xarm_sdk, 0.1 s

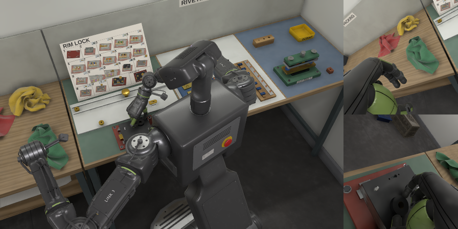R 417 21 855, 1 1 -100, -25 97 0, 22, tips 18 21 107, 17 71 108, 7 45 63, -10 43 56, -22 42 51. L 300 484 1100, 0 -1 -100, -100 0 0, 36, tips 15 -21 125, 24 -72 126, 6 -72 126, -10 -40 66, -22 -39 60. Base. Camera -542 517 2169, 53 -38 -76, -60 -80 -2
right.set_servo_cartesian([416.7, 20.9, 854.8, 179.9, 0.7, -165.3])
right.set_gripper_position(191)
right.move_thumb(17.8, 21.3, 107.4)
right.move_index(16.9, 71.1, 107.8)
right.move_middle(6.7, 44.7, 63.0)
right.move_ring(-9.9, 42.8, 56.0)
right.move_little(-22.0, 42.0, 50.6)
left.set_servo_cartesian([300.3, 484.4, 1100.4, -179.8, -0.4, -90.1])
left.set_gripper_position(322)
left.move_thumb(15.5, -20.7, 124.8)
left.move_index(24.2, -72.0, 125.5)
left.move_middle(6.1, -72.3, 125.5)
left.move_ring(-9.8, -40.2, 65.9)
left.move_little(-21.5, -39.3, 59.6)
base.move(0.0, 0.0, 0.0)

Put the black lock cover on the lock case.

right.set_servo_cartesian([416.8, 21.0, 856.2, 179.9, 0.7, -165.3])
right.set_gripper_position(258)
right.move_thumb(16.2, 16.1, 106.5)
right.move_index(16.2, 77.1, 108.0)
right.move_middle(6.7, 44.6, 69.2)
right.move_ring(-9.9, 41.3, 59.0)
right.move_little(-21.5, 39.9, 54.2)
left.set_servo_cartesian([300.6, 484.2, 1100.5, -179.8, -0.4, -90.1])
left.set_gripper_position(323)
left.move_index(24.2, -72.1, 125.6)
left.move_middle(6.1, -72.1, 125.5)
left.move_ring(-9.8, -40.3, 65.4)
left.move_little(-21.4, -39.3, 59.3)
base.move(-0.2, 0.1, 0.0)
